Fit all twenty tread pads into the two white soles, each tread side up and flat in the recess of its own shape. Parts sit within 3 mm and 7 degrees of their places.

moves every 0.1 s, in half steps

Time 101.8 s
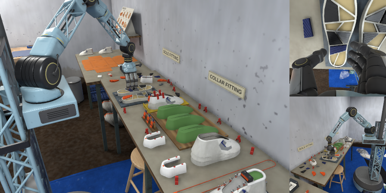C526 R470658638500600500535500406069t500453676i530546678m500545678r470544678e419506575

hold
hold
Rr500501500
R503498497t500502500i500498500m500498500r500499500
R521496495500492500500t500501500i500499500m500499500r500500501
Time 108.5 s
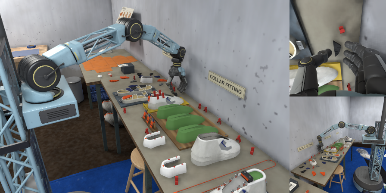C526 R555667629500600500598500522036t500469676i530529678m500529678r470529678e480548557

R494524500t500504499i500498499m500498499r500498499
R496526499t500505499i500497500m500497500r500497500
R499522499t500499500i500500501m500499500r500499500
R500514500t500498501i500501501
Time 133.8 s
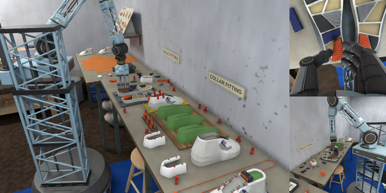C526 R458660629500600501514501401029t500473676i530521677m500526678r470523678e420483646

R501504496
R500502500
hold
hold
hold
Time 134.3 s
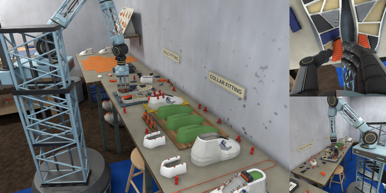C526 R458661629500600500514500401029t500473676i530521677m500526678r470523678e420484646

R499508501
R499518501
R500520500
R500514500
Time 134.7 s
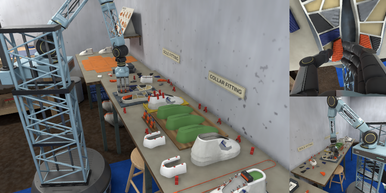C526 R458664629500600500514500401029t500473676i530521677m500526678r470523678e423486645

R500510500
R499508501t500504499i500499500m500496499r500498499
Rt500501500m500499500r500499500
Rt500499500i500501500m500501500r500501500
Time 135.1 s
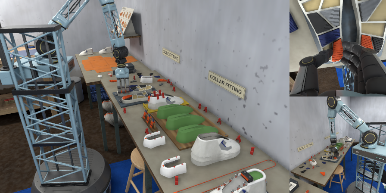C526 R458666629500600500514500401030t500473676i530521678m500526678r470523678e425487644

hold
Rt500499500i500502500m500501500r500502500
Rt500499500i500502500m500501500
Rt500497500i500504500m500503500r500504500
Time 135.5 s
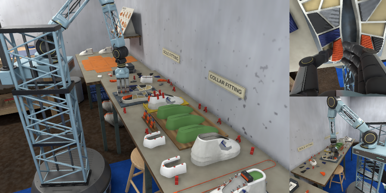C526 R458666629500600500514500401032t500472676i530523678m500528678r470524678e425486644

Rt500495500i500507500m500505500r500506500
Rt500496500i500507500m500503500
Rr500504500
R500500500
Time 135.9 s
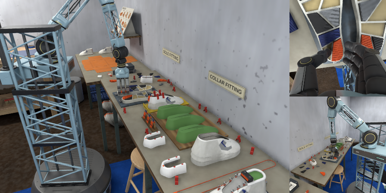C526 R458666629500600500514500401040t500467676i530530678m500531678r470530678e425486644

hold
hold
R500492500
R499482501
R495474512
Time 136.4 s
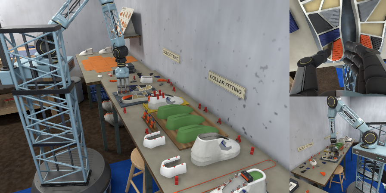C526 R458664629500600500514500401041t500467676i530530678m500531678r470531678e423485645

R487472529t500498500i500502501m500501500r500501500
R477476557500502500500t500497500i500504501m500503500r500503500
R466486583500504500500t500497500
R457496602497506500500i500502500
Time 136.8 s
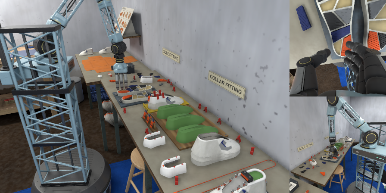C526 R454659640500600500513500401045t500465676i530533679m500533679r470533678e414482653

R453502609499506501500
R453506612500506500500
R453510609500506500500
R453512609500506500500
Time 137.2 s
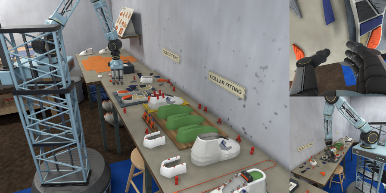C526 R444660663500600499508499400047t500464676i530534678m500534679r470534678e401484670

R453514612500506500500
R454514611501506499500
R454516608
R457516605501504501500
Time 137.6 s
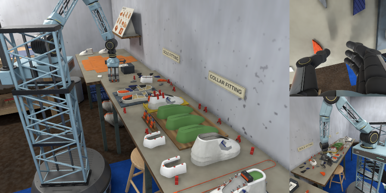C526 R435663686500600499504499400047t500464676i530534678m500534679r470534678e387489685

R462516593501506501500
R470514570
R480512545501502499500
R492508520
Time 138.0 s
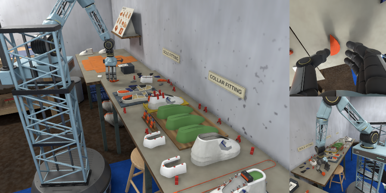C526 R428666700500600499501499400047t500464676i530534678m500534679r470534678e377493694

R499506507
hold
hold
hold
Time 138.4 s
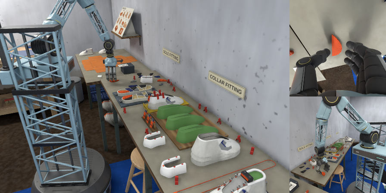C526 R428667702500600500501500400047t500464676i530534678m500534679r470534678e378494694

R503512503500498500500
R507524507500496500500
R506528505
R501520501
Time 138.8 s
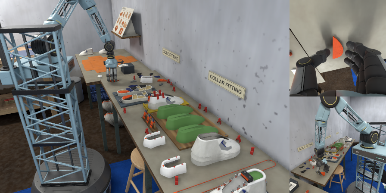C526 R429671703500600500503500400047t500464676i530534678m500534679r470534678e380497696

R499512499
R499510501
hold
R500504500t500502500i500498500m500497500r500498500
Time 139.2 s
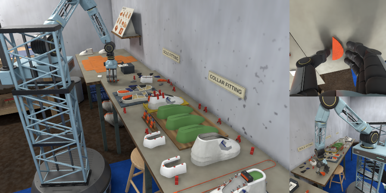C526 R429673703500600500503500400047t500464676i530534678m500535678r470534678e382498696

Rt500505500i500494500m500494500r500495500
Rt500509500i500491500m500490500r500491500
Rt500505500i500494500m500494500r500495500
Rt500505500i500494500m500494500r500495500
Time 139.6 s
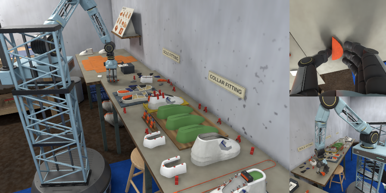C526 R429673703500600500503500400036t500469676i530527678m500528678r470527678e382498696

Rt500505500m500495500r500496500
Rt500502500i500499500m500499500r500499500
Rt500503499i500499499m500498499r500500499
Rt500506498i500498499m500496498r500499499
hold
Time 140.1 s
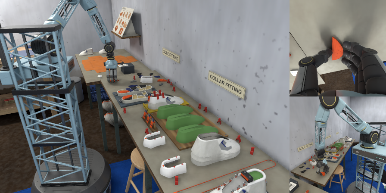C526 R429673703500600500503500400033t500471676i530523678m500528678r470524677e382498696

Ri500498500m500495499r500498500
hold
hold
R504484496500498500500
R510464490500492500500
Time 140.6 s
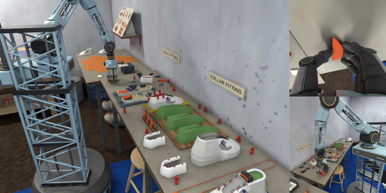C526 R429671703500600500504500400032t500472675i530522678m500528678r470523677e382497695

R533448471500474500500m500494499
R555448447499454501500i500499500r500499500
R580460429499440501500
R585472423500434500500
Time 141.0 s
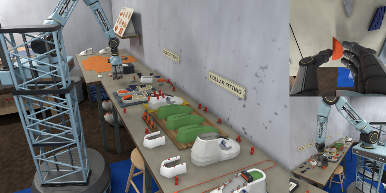C526 R442662691500600500537500407032t500472675i530521678m500528678r470522677e388490685

R585480423500434500500
R582486424500434500500t500505499
R585488423500434500500
R585490423500434500500
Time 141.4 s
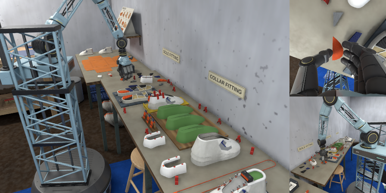C526 R459658675500600500576500435032t500473675i530521677m500528679r470522677e404487671

R582492424500434500500
R582496424500434500500
R585496423500434500500
R586496422500432500500
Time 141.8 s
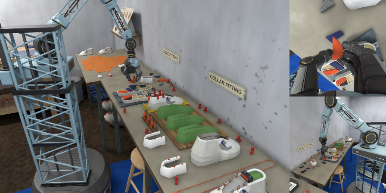C526 R477657659500600500598500478032t500473675i530521677m500528679r470522677e419487655

R588496420500430500500
R589498419501428499500
R592500416501428499500
R592502416501428499500
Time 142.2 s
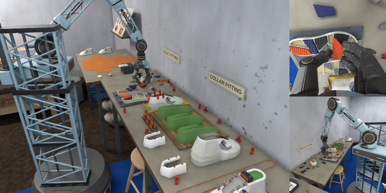C526 R495657642500600500595500530032t500473675i530521677m500528679r470522677e431490637

R590506418500428500500
R586508422500432500500
R574512432501442499500
R552514453500458497500m500493498
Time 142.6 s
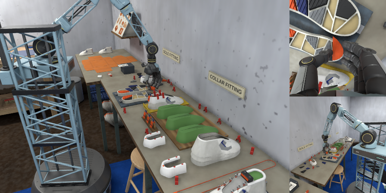C526 R512659627500600501572500569032t500473675i530521677m500528679r470522677e442497620

R529516472500474497500
R511512491
Rt500504499
R500502500t500502500i500501500m500494499r500501500
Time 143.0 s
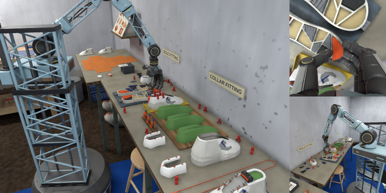C526 R515661624500600500567499575032t500473676i530521677m500528678r470522677e445500616

R499500501500500500500t500501500
hold
Rt500503499
Rm500496499
R501500499500498500500
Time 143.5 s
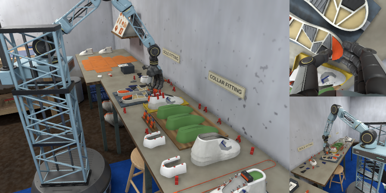C526 R515662624500600500567500575032t500471676i530522678m500527679r470523677e445500616

R501502496
R501504496
R500504500
R499504501
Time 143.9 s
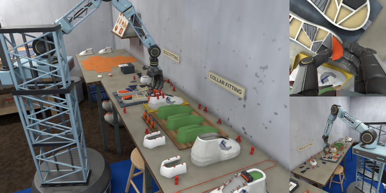C526 R515662624500600500566500575032t500472676i530522678m500527679r470523677e446501615

R500504500
hold
R500502500t500502499m500497499
Rt500501500m500499500
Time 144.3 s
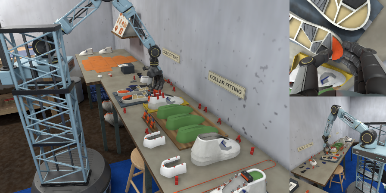C526 R515663624500600500566500575032t500472676i530522678m500527679r470523677e446501615

Rt500499500m500501500
Ri500501500r500501500
Rt500498500i500502500m500501500r500502500
Ri500502500m500501500r500502500
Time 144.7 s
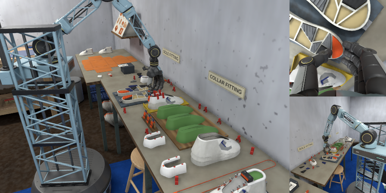C526 R515663624500600500566500575034t500471676i530522678m500529679r470523677e446501616

Rt500495500i500504500m500504500r500504500
Rt500493500i500508500r500507500
Rt500493500
Rt500497500i500506501r500505501
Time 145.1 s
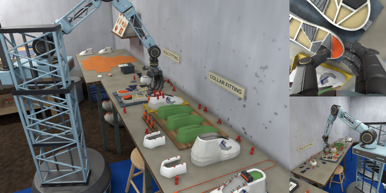C526 R515663624500600500566500575044t500465676i530529678m500532679r470530677e446501616

R500496500
R500488500t500501500m500500499
R502482504500496500500t500502500i500501500
R505478518500484500500
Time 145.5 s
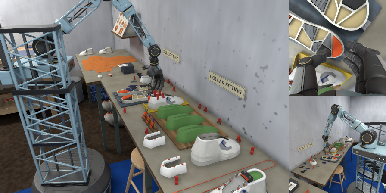C526 R515661624500600500565500576044t500464676i530532678m500532678r470532678e445500615

R511478541500468500500t500502500i500496500m500497500r500497500
R521488571500448500500t500505500i500494500m500495500r500495500
R527498594500432500500t500505500r500495500
R532510609500422500500t500505500m500496500r500496500
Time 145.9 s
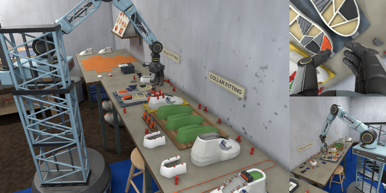C526 R519658637500600500536500593036t500468676i530527678m500528678r470528678e446502618

R537516613500416500500i500498500m500499500
R535520615500414500500t500501500r500499500
R534522613501416499500t500501500i500500499m500499500
R531524608501422499500t500501500
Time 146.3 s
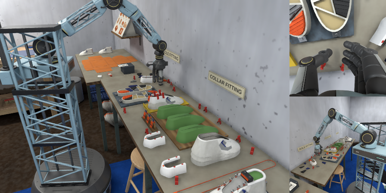C526 R527662661499600500475500597032t500471676i530526678m500527678r470526678e452513624

R527522594501430499500
R522518570501448499500
R514514543501468499500i500500501
R505510518501486499500
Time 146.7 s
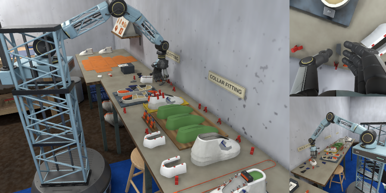C526 R531666676499600500440500580031t500472676i530526678m500526678r470526678e457523629

R500506506
hold
hold
R499500499
hold
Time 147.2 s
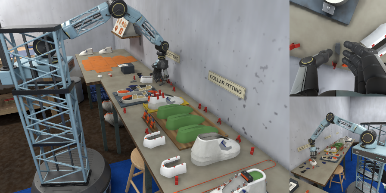C526 R531667677500600500439500579031t500472676i530526678m500526678r470526678e457523629

hold
R501512499500498500500
R501524499
R501528499
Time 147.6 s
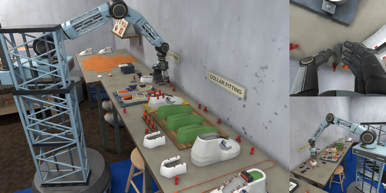C526 R532670677500600500438500579031t500472676i530526678m500526678r470526678e458525629

R500520500
R500512500
R500508500
hold
R499504501
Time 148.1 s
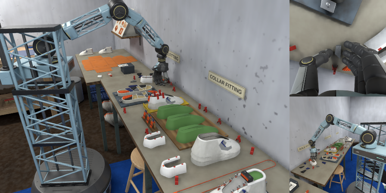C526 R532673676500600500438500579030t500472676i530526678m500526678r470526678e458527629

Rt500502500i500497500m500499500r500498500
Rt500505500i500494500m500495500r500494500
Rt500509500i500491500m500492500r500491500
Rt500511500i500494500m500489500r500495500
Rt500505500i500494500m500495500r500494500
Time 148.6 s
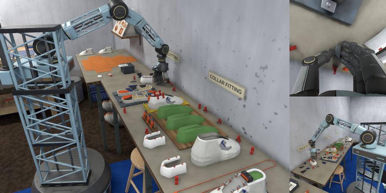C526 R532673676500600500438500579016t500479676i530519678m500518678r470519678e458527630

Rt500505500i500495500m500495500r500495500
R497506503t500503498i500499499m500499499r500499499
Rt500506498i500499499m500498499r500499499
Ri500499499m500498499
Rt500507498i500498499m500497499r500498499
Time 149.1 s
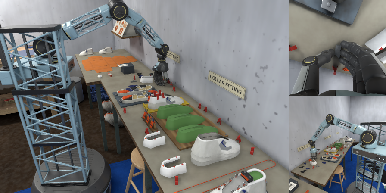C526 R532673676500600500438500579015t500479676i530516678m500517678r470517678e458527630

hold
hold
R493484499501506501500
R481462494501516501500
R461442477500540500500m500496499
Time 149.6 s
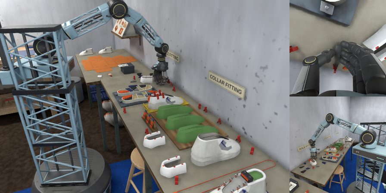C526 R531669676500600500442500582014t500480676i530516677m500518678r470517678e457523629

R436440463500564500500t500503499i500499500m500497499r500499500
R423450453500582500500t500504499m500496499e448408498
R418464451500588503500r500498500e448418503
R417478448500590503500t500505498e448430512
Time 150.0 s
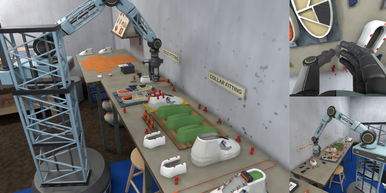C526 R516659667501600501492499600014t500480676i530516678m500518678r470517678e446505629

R416486449499590501500e448438517
R416492449499590501500t500506498i500498499m500495498r500497499e451448520
R417498448499588501500
R422506452500584503500
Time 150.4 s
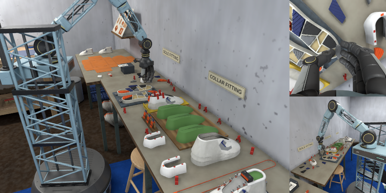C526 R499657656501600500554499584014t500480676i530515677m500518678r470517678e436493633

R428512457500578503500
R445516465499560501500
R462516479499538501500
R481514491499518501500
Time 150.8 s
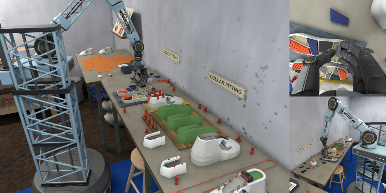C526 R487660649500600501585499552014t500480676i530515677m500518678r470517678e432490636

R493510496499506501500t500505498i500499500r500498499
Rt500504499m500496499
hold
Ri500499500r500499500
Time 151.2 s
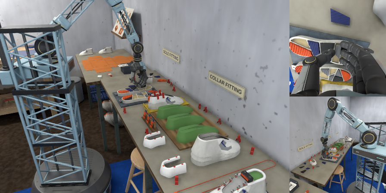C526 R486662649500600500587500550014t500480676i530515678m500518678r470516678e432491637

hold
hold
R500504500
R500506500500498500500
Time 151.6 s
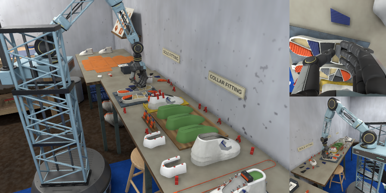C526 R486662649500600500586500550014t500480676i530515678m500518678r470517678e432491637

R500506500
R500504500
hold
R500502500t500503499m500497499
